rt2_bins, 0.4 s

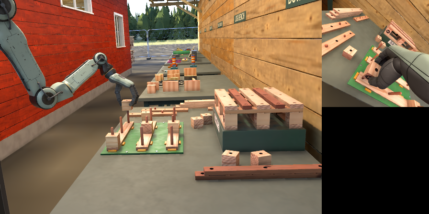R 552 278 137, 0 0 -100, 98 -18 0, 44, tips 19 25 148, 27 88 150, 5 88 150, -16 81 146. Base. Camera 595 -1287 459, 8 97 -22, 99 -10 -5

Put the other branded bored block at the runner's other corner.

0 128 128 96 129 128 128 191 128 128 128 128 128 128 128 128 128 128 128 128 128 128 128
